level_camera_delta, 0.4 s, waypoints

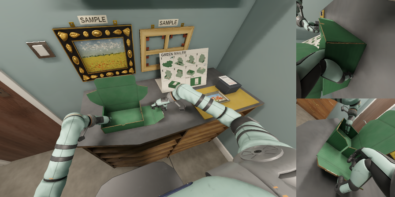R 73 515 372, -13 99 2, -99 -13 4, 27, tips 13 12 90, 13 67 91, 5 37 63. L -252 550 314, -21 83 51, -96 -7 -27, 3, tips 12 -30 104, 17 -45 103, 4 -46 103. Base. Head -18 44. Camera 566, 1 74 68, 100 -2 0

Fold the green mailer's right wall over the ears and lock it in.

R478493496499500501494t501505497i500500500m500500500 L500509502502500500497t506465480i500518490m500507496 B500500500
